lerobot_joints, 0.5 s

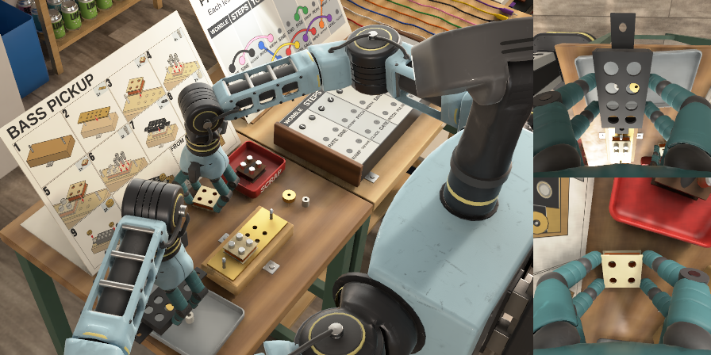R joints 83 17 -96 72 -94 80 39, 534 -60 17, 0 0 -100, -96 -28 0, 41, tips 18 -29 131, 19 29 131, -19 29 131, -19 -29 131. L joints 77 58 -77 124 -95 95 65, 393 192 100, 0 0 -100, 100 1 0, 48, tips 19 32 130, 19 -32 131, -19 -32 131, -19 32 131. Torso joints 638. Base. Camera -73 584 1016, 40 -55 -73, -80 -60 1
{"right_j1.pos": 83.4, "right_j2.pos": 17.3, "right_j3.pos": -96.3, "right_j4.pos": 71.9, "right_j5.pos": -93.6, "right_j6.pos": 80.0, "right_j7.pos": 38.8, "right_grip.pos": 37, "right_thumb_x.pos": 18.4, "right_thumb_y.pos": -28.8, "right_thumb_z.pos": 131.1, "right_index_x.pos": 18.6, "right_index_y.pos": 28.7, "right_index_z.pos": 131.4, "right_middle_x.pos": -18.6, "right_middle_y.pos": 28.9, "right_middle_z.pos": 131.0, "right_ring_x.pos": -18.6, "right_ring_y.pos": -28.6, "right_ring_z.pos": 131.3, "left_j1.pos": 77.0, "left_j2.pos": 58.1, "left_j3.pos": -76.9, "left_j4.pos": 123.9, "left_j5.pos": -94.6, "left_j6.pos": 95.3, "left_j7.pos": 65.4, "left_grip.pos": 43, "left_thumb_x.pos": 18.7, "left_thumb_y.pos": 32.3, "left_thumb_z.pos": 130.4, "left_index_x.pos": 18.6, "left_index_y.pos": -32.1, "left_index_z.pos": 130.8, "left_middle_x.pos": -18.6, "left_middle_y.pos": -32.2, "left_middle_z.pos": 130.9, "left_ring_x.pos": -18.6, "left_ring_y.pos": 32.4, "left_ring_z.pos": 130.8, "t1.pos": 637.9, "forward.pos": 0.0, "left.pos": 0.0, "turn_left.pos": 0.0}

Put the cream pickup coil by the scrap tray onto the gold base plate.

{"right_j1.pos": 86.0, "right_j2.pos": 18.5, "right_j3.pos": -94.9, "right_j4.pos": 74.8, "right_j5.pos": -92.1, "right_j6.pos": 82.9, "right_j7.pos": 41.4, "right_grip.pos": 22, "right_thumb_x.pos": 18.4, "right_thumb_y.pos": -17.6, "right_thumb_z.pos": 128.1, "right_index_x.pos": 18.6, "right_index_y.pos": 11.5, "right_index_z.pos": 126.3, "right_middle_x.pos": -18.6, "right_middle_y.pos": 11.7, "right_middle_z.pos": 126.9, "right_ring_x.pos": -18.6, "right_ring_y.pos": -11.4, "right_ring_z.pos": 126.2, "left_j1.pos": 77.0, "left_j2.pos": 58.1, "left_j3.pos": -76.8, "left_j4.pos": 124.0, "left_j5.pos": -94.6, "left_j6.pos": 95.3, "left_j7.pos": 65.4, "left_grip.pos": 30, "left_thumb_x.pos": 18.8, "left_thumb_y.pos": 20.6, "left_thumb_z.pos": 128.0, "left_index_x.pos": 18.6, "left_index_y.pos": -12.2, "left_index_z.pos": 125.1, "left_middle_x.pos": -18.6, "left_middle_y.pos": -12.7, "left_middle_z.pos": 126.5, "left_ring_x.pos": -18.6, "left_ring_y.pos": 12.8, "left_ring_z.pos": 126.2, "t1.pos": 638.0, "forward.pos": 0.0, "left.pos": 0.1, "turn_left.pos": 0.0}
